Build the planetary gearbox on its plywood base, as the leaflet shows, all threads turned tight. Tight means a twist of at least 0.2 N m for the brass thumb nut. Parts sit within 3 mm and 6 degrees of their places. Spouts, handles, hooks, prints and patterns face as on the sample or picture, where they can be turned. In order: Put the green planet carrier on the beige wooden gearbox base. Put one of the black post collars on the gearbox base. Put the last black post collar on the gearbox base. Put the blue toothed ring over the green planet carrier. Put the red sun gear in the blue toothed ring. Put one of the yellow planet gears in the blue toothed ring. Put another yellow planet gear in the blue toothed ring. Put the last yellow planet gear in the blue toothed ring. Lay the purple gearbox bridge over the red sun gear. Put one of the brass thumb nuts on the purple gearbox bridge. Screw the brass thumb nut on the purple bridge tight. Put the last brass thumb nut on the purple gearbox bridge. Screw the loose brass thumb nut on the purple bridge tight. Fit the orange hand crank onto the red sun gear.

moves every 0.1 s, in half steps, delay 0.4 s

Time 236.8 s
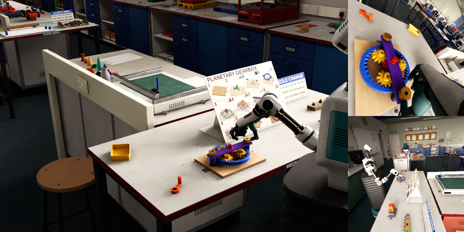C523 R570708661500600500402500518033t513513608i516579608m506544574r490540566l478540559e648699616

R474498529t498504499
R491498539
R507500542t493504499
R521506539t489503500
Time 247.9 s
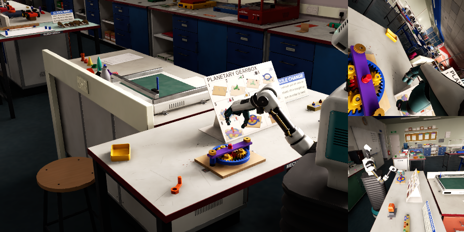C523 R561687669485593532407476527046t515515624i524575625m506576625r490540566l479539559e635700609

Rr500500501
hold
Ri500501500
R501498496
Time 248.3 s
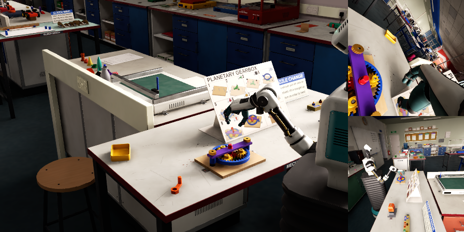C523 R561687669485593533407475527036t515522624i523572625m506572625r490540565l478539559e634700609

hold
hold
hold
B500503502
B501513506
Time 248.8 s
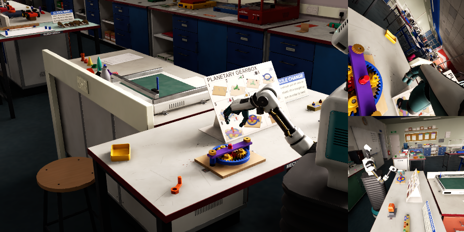C523 R561687669485593533407475527043t515518624i524575625m506576625r490540566l478539560e635700609

B501526512
B501539517
B501550522
B502557526
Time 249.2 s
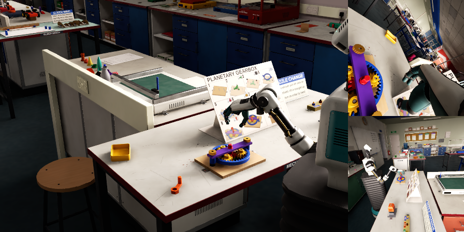C523 R560688668484593532407475526043t515518624i524575625m506576625r490540566l478539560e633700607

B502561528
B501562528
R505498504 B501558527
B501551524
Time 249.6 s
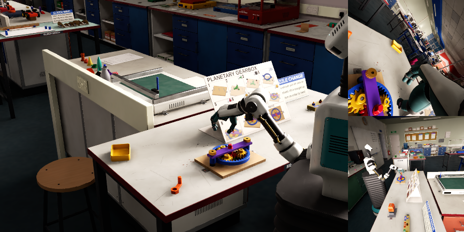C523 R536687642482593532405475519043t515518624i524575625m506576625r490540566l478539560e616700590

B501541520
B500529514
B500516507
hold
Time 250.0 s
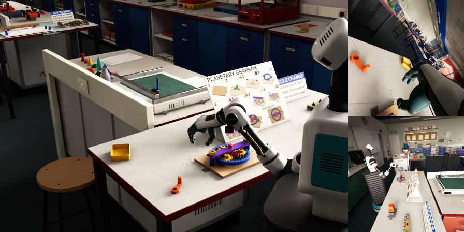C523 R516687618480593530404475513043t515518624i524575625m506576625r490540566l478539560e599700571

hold
hold
hold
hold
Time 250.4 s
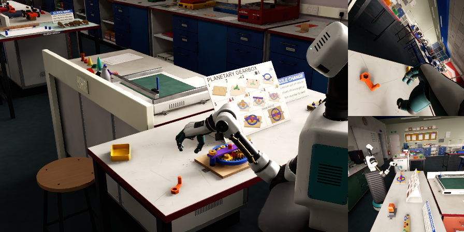C523 R510687609479593530404475510043t515518624i524575625m506576625r490540566l478539560e593700563

hold
hold
hold
hold
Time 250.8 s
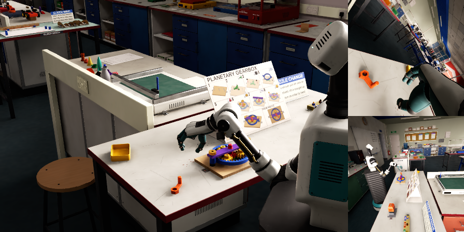C523 R510687610479593529404475510043t515518624i524575625m506576625r490540566l478539560e593700563

hold
R493506489497496497500
R484516478492492493500
R475528468489486490500
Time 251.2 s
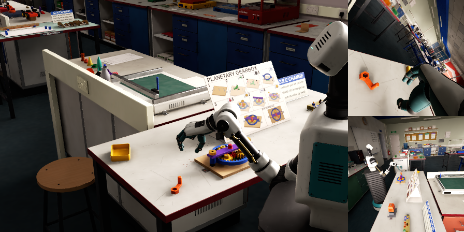C523 R510687609479593530404475510043t515518624i524575625m506576625r490540566l478539560e593700563

R470538463485484489500
R465546459482482486500
R464548456480480483500
R464548455483480482500
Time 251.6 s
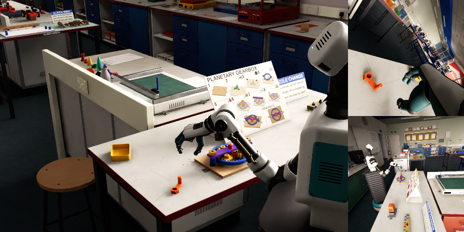C523 R507691606482595524402480506043t515518624i524575625m506576625r490540566l478539560e590700561

R467542460486484485500
R471534465487486487500
R478526472489490488500
R486518479494492492500
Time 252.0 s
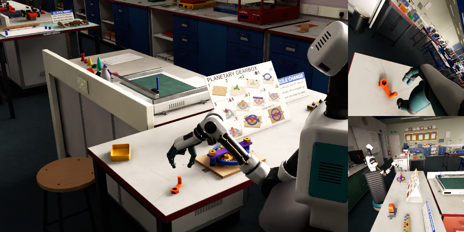C523 R499703596492599508400493493043t515518624i524575625m506576625r490540566l478539560e582698558

R490512484496496494500
R497504491
hold
hold
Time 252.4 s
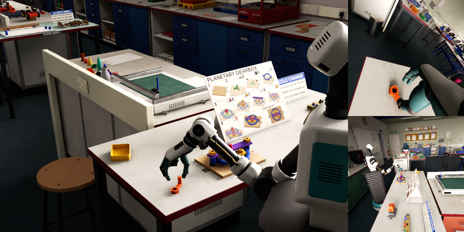C523 R495709591500600501401500486043t515518624i524575625m506576625r490540566l478539560e576696555

R501496498
hold
hold
R501496498
R500496500
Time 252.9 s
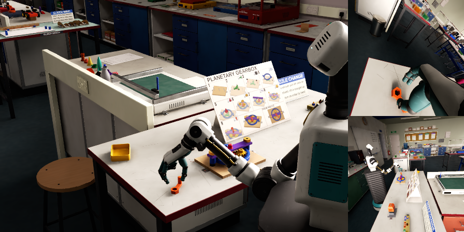C523 R495709590500600500401500486043t515518624i524575625m506576625r490540566l478539560e576696554

hold
R501496498
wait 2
R502514494500498500500
R502534494
R502546494
R501544496
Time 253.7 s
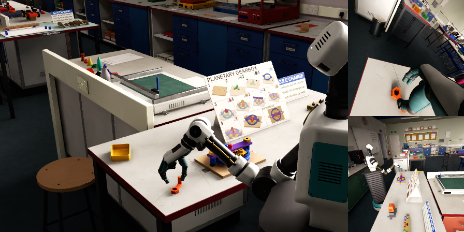C523 R495709590500600500401500486043t515518624i524575625m506576625r490540566l478539560e576695555

R501534496
R501520496
R501510498
R501502498
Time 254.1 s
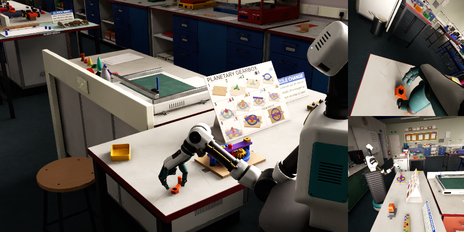C523 R495719590501600500401500485043t515518624i524575625m506576625r490540566l478539560e578697553

hold
R501500498500500500500
Rt500506500i500495500m500495500
Rt500512500i500489500m500489500
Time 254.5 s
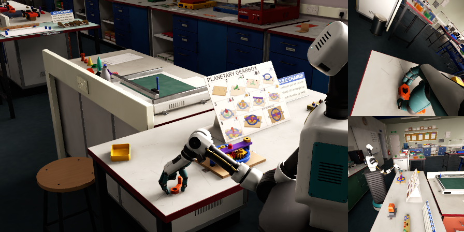C523 R495721590500600500401500485043t515518624i524575625m506575625r490540566l478539560e579698553

Ri500488500m500488500
Rt500506500i500499500m500499500
Rt501508498i499498499m500498499r500500499l500501499
Rt501516496i499495498m500495497r500500497l501500497
Rt502520494i499490497m500490496
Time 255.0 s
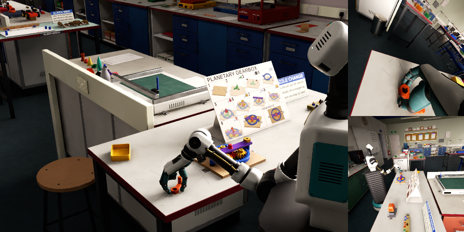C523 R495720590500600500401500485028t515524625i524566625m506566625r490540566l478539560e579698553

Rt501518495r500500497l501501497
Rt501518495i499490498r500500497l501501497
R501500496m499491497r500500497
Rr500500497l500500498
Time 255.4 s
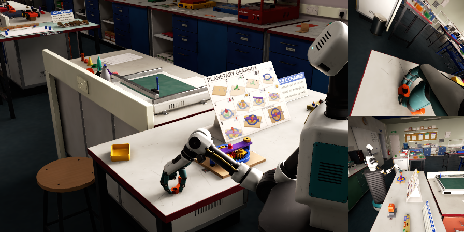C523 R495721590500600500401500485025t516527624i524566625m506566624r490540564l479539558e579698553

R501498496r500500497l500500498
R504482499500502500500
R509464505500506500500r500501497l500501498
R520456517500516500500t501512497i499494499m500494499l500501498
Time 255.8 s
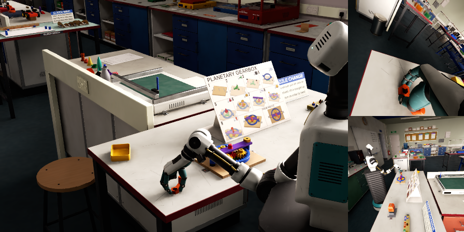C523 R495721590500600500401500485024t515527624i524565625m506566624r490540560l479540555e579698553

R531458527500526500500
R541464535500534500500i499494498m500494498r499501499l500501499
R546464540500538500500
R546468540501538498500
